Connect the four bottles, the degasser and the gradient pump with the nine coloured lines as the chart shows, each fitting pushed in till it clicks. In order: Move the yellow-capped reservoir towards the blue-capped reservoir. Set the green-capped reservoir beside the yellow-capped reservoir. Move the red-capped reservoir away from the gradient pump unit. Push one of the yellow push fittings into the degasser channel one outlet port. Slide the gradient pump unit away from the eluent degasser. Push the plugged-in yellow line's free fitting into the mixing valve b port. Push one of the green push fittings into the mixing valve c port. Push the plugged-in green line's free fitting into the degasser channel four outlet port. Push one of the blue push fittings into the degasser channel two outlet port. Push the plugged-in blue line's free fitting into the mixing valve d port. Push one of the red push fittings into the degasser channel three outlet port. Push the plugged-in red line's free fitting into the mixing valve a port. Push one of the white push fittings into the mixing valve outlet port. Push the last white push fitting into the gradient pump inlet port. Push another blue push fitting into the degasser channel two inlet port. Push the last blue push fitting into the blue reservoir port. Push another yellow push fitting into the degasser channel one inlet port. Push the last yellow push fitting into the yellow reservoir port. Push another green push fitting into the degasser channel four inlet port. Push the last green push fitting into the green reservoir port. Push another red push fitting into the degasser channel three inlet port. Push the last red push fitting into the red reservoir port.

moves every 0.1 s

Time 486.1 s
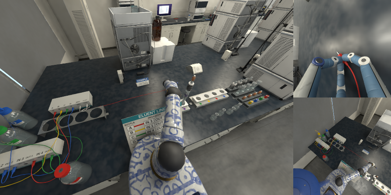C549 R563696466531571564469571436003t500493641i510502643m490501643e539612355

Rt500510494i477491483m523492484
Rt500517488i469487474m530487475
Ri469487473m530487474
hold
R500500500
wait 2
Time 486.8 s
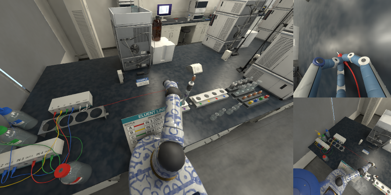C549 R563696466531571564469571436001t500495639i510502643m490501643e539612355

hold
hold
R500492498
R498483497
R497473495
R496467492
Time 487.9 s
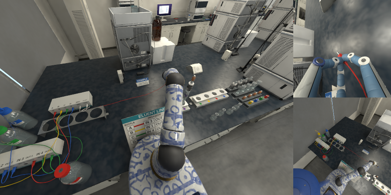C549 R558662459533567567470574440001t500495639i510502643m490501643e533581348

R486435489505500497500
R486432488505500497500
R484431487506500497500
R484429486506501496500
R482429486507501496500
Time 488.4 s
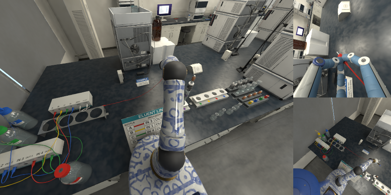C549 R551629454536558573474581448001t500495639i510502643m490501643e525558334

R483431486507500496500
R483433486507500496500
R482434485508500496500e495476469
R480435484508500496500
R479435483509499495500
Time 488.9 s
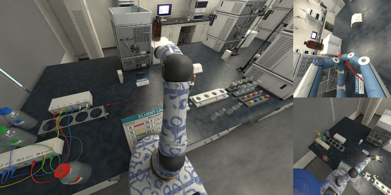C549 R540590445539543581481590461001t500495639i510502643m490501643e521543317

R478434482511498494500
R477435481511498494500
R477437481511498495500
R477442481510498496500
R478447480508499496500
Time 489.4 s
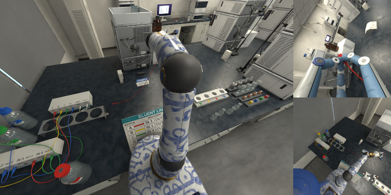C549 R528557435539524589491597478001t500495639i510502643m490501643e518535301

R478450478507499497500
R478453478506500498500
R479455477505500498500
R479457476504500498500
R480460475503500498500
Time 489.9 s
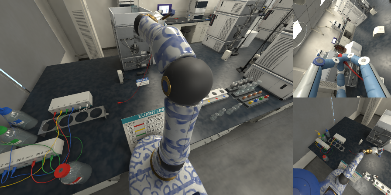C549 R517533423539514591495599488001t500496639i510502643m490501643e517532290

R480464475503500499500
R481471476503500499500
R482476477
R482481476
R482485476499501500500
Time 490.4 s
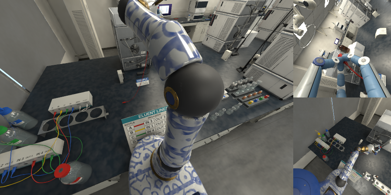C549 R507519410539510591496599490001t500496639i510502643m490501643e518531282

R483487476498501501500
R483490477498500501500
R487493482498500501500
R491495487
R496497494
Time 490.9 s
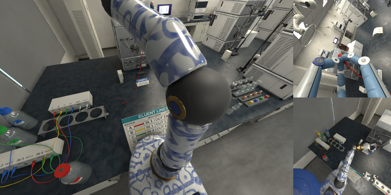C549 R500515400539513591495599488001t500496639i510502643m490501643e518531278

hold
hold
hold
hold
hold
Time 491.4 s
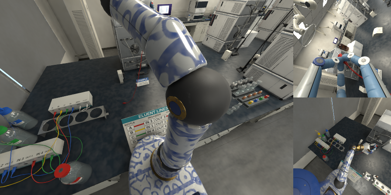C549 R500515400539514591495599488001t500496639i510502643m490501643e518531278

hold
hold
hold
hold
hold
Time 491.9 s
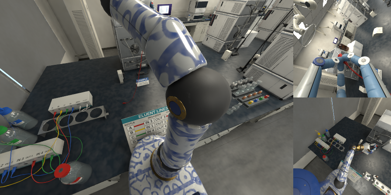C549 R500515400539514591495599488001t500496639i510502643m490501643e518531278

hold
hold
hold
B499501500
B494504500
B486508500
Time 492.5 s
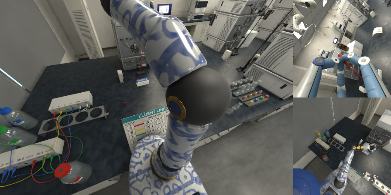C549 R500515400539514591495599487001t500496639i510502643m490501643e518531277

B478512501
B471516501
B466519501
B462521501
B459523501
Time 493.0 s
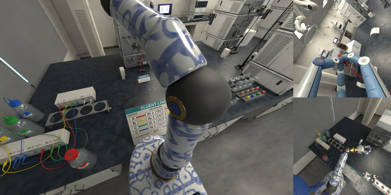C549 R500515400539514591495599488001t500496639i510502643m490501643e518531278

B457524501
B458523501
B461522501
B465520500
B470517500
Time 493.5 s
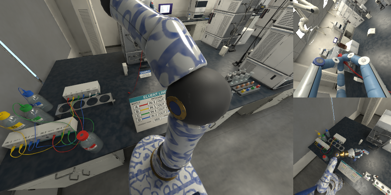C549 R500515400539514591495599488001t500496639i510502643m490501643e517531276

B477513501
B485509501
B492504500
B498503500
B501506500
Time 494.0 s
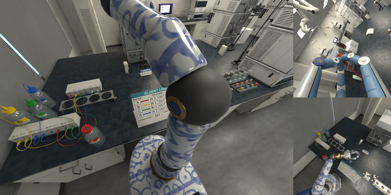C549 R500515400539514591495599488001t500496639i510502643m490501643e518531278

B501512500
B501517500
B502522500
B502527500
B502533500
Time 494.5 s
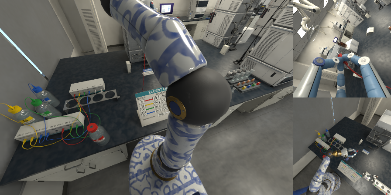C549 R500515400539514591495599487001t500496639i510502643m490501643e518531278

B503537500
B503541500
B503545501
B503548501
B503551500
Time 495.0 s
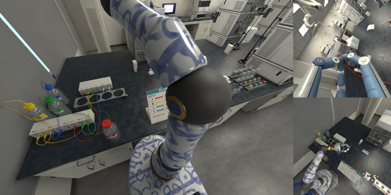C549 R500515400539514591495599488001t500496639i510502643m490501643e515531277

B503553500
B503554500
B504555500
B504556500
B504556501
